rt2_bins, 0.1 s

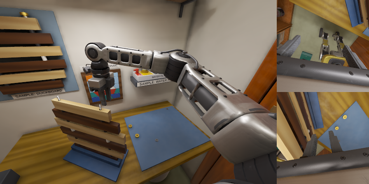R 508 -119 333, 1 0 -100, 68 -73 0, 31. L 330 219 446, 0 0 -100, 0 -100 0, 110. Base. Head -32 29. Camera 117 -48 579, 74 -47 -48, -53 -85 0

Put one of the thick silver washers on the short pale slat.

0 123 115 116 128 128 130 184 128 128 128 128 128 128 0 128 128 128 128 128
